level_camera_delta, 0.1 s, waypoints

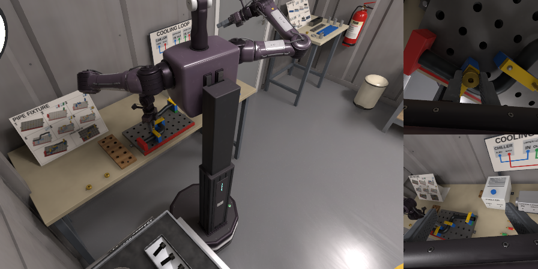R 120 559 1464, -85 50 16, 36 33 87, 110. L -295 1027 1105, 0 100 0, 30 0 96, 26. Base. Camera 1126, 0 70 71, 100 0 0

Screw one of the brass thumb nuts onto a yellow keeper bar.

R499500500500500500500 L500500500500602500491 B500500500
